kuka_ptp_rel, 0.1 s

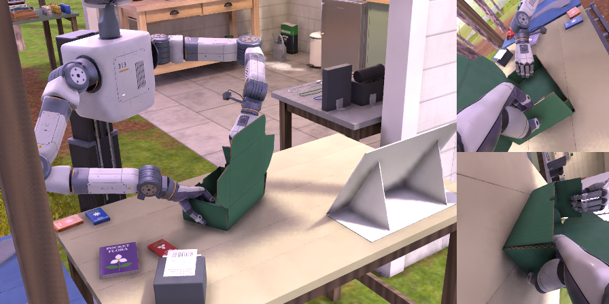R joints 24 52 -47 104 73 -33 -69, 533 -185 19, 57 4 -82, 7 99 10, 6, tips 12 36 124, 21 55 124, 4 58 124, -13 59 121, -28 61 109. L joints 86 37 -99 96 105 -51 -36, 516 59 134, -1 6 -100, -5 100 6, 0, tips 15 -38 124, 21 -52 124, 4 -53 124, -12 -53 122, -28 -55 110. Torso joints 716. Base. Camera 1417 -1355 880, -51 76 -40, 84 54 -5

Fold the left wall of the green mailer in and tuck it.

R: PTP_REL {A1 0.00, A2 -0.01, A3 0.00, A4 0.02, A5 -0.07, A6 -0.02, A7 0.06}
R: GRIP(0.0)
L: GRIP(1.0)
L: SET_thumb({thumb_x -0.4, thumb_y 4.3, thumb_z 0.7})
L: SET_index({index_x 0.2, index_y -2.7, index_z 0.2})
L: SET_middle({middle_x 0.0, middle_y -2.1, middle_z 0.1})
L: SET_ring({ring_x -0.1, ring_y -2.2, ring_z 0.1})
L: SET_little({little_x 0.5, little_y -1.7, little_z -0.4})
